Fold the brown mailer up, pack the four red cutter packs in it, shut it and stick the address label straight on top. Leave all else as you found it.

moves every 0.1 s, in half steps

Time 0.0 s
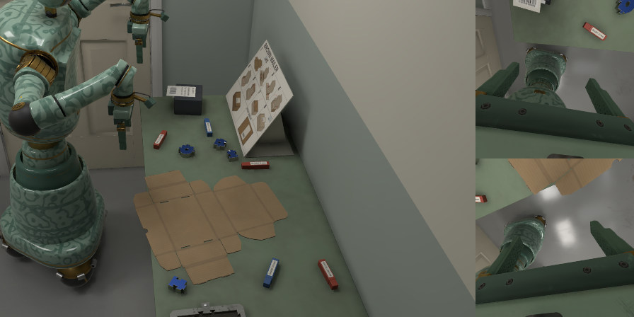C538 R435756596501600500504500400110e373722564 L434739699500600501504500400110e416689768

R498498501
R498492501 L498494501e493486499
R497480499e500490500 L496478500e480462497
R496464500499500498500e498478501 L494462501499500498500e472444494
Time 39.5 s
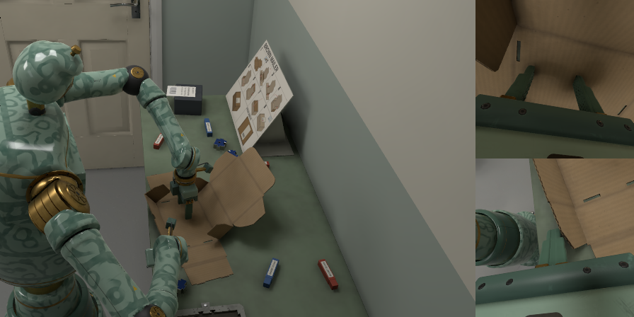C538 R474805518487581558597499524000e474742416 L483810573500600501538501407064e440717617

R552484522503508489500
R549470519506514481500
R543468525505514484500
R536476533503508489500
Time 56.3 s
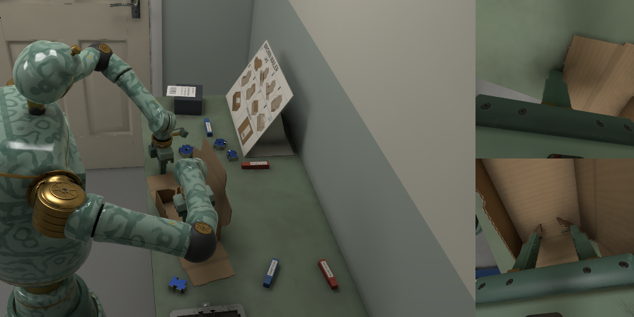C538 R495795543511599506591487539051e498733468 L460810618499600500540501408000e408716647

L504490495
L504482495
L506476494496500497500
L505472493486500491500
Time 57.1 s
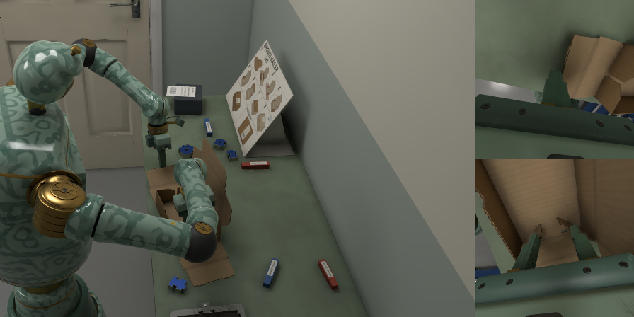C538 R495795543511599506591487539051e498733468 L461801616515595474538470413000e392717653

L506494494468498478500
L505496497473498483500
L505496497471496484500
L507496492463496477500
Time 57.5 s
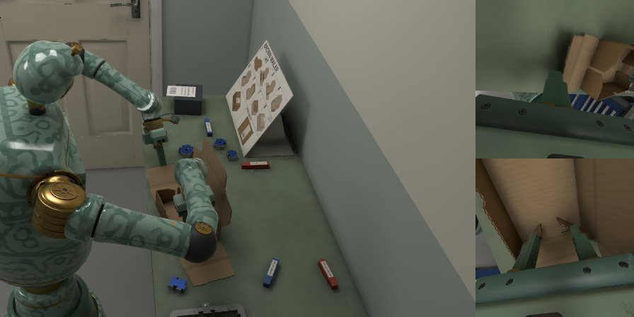C538 R495795543511599506591487539051e498733468 L461800615528583453534445423000e383722654

L509492486459496474500
L515468476e487504500
L520448465497500499500e509474504
L515460472505502504500
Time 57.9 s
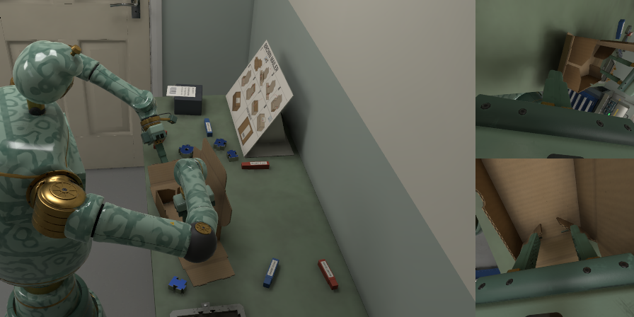C538 R495795543511599506591487539051e498733468 L463793610538570440528429435000e379723654

hold
hold
hold
L516480478507498501500
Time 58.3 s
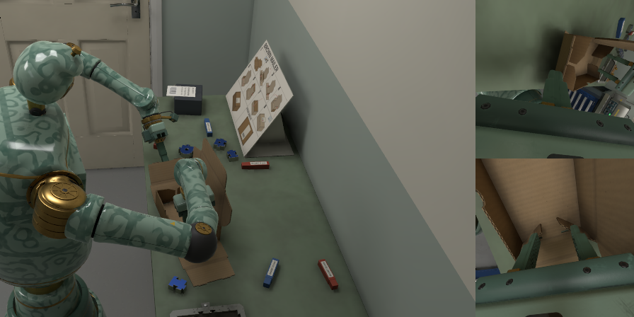C538 R495795543511599506591487539051e498734468 L464792609537572441529431434000e380722655

L527460456516494501500
L534458445521490498500
L539468441524488494510
L542480442522486491506
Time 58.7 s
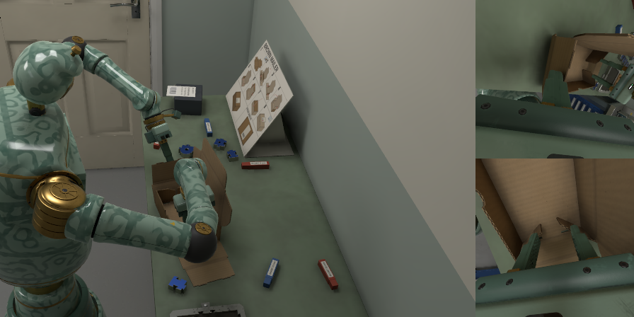C538 R495795543511599506591487539051e498734468 L470784598542579455532441426008e388715654

L540494447519486490510
L535514459517488489500
L533532469515490490529
L528540476515490490500
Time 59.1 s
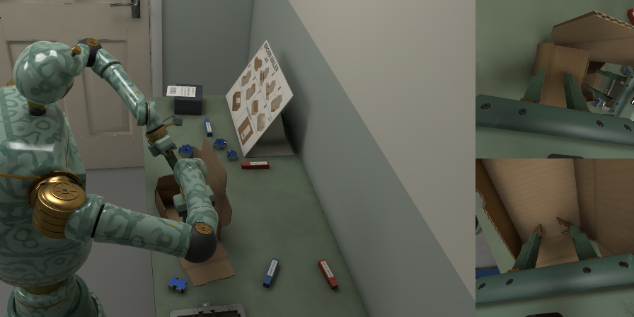C538 R495795543511599506591487539051e498734468 L478786588552580470534448421046e400716651

L526538477515490490513
L522538482517492493500
L518536483520494496497
L514534492524494499500
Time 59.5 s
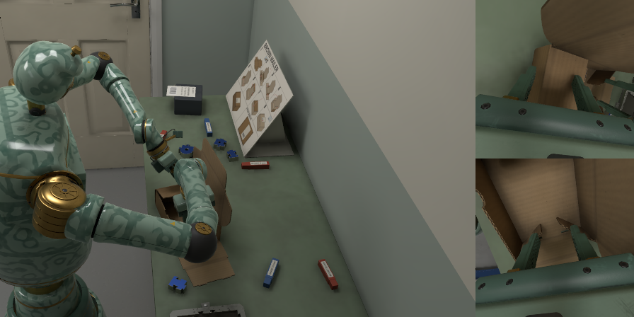C538 R495795543511599506591487539051e498734468 L482793584558580483535457417057e409725646

L510532502528494501494
L506530508531496504500
L506530511535498506491
L503528510543498509500
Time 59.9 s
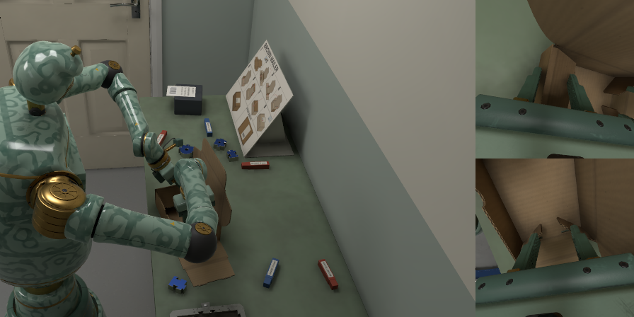C538 R495795543511599506591487539051e498733468 L483799584558581504538477411042e417728640

L502528508549498508492e564506446
L502530508534498505493
L502532508513500502496
L497522511
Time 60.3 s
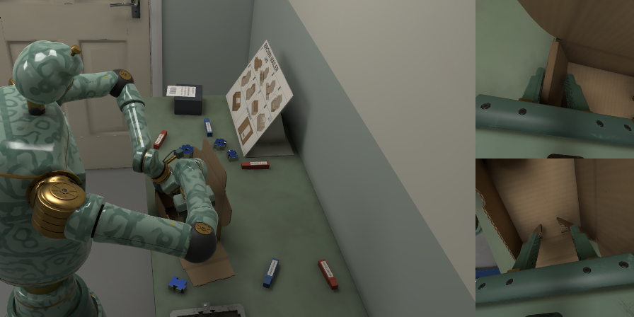C538 R495795543511599506591487539051e498733468 L484804585556580524539500408030e426731632

L498508513499500503490
L498502513
L497500511500500500491
L498500510
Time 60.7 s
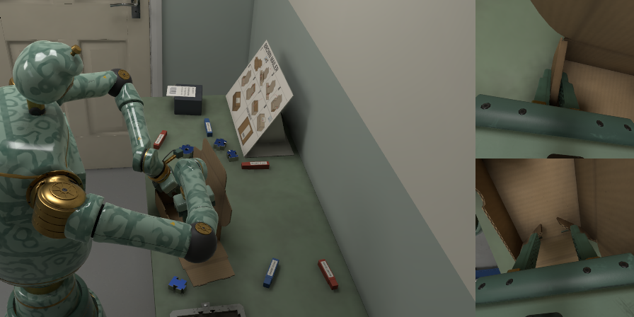C538 R495795543511599506591487539051e498733468 L483805587556580523539499408012e424731634

L498500510501498502496
hold
hold
L501500506500500500500
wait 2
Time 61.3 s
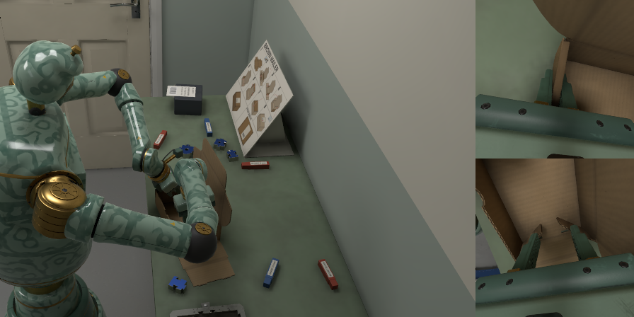C538 R495795543511599506591487539051e498733468 L482805588555580523539500408009e424730634

R504520498499502498505 L502508504
R504516498 L503516501
L501522502
L501524502
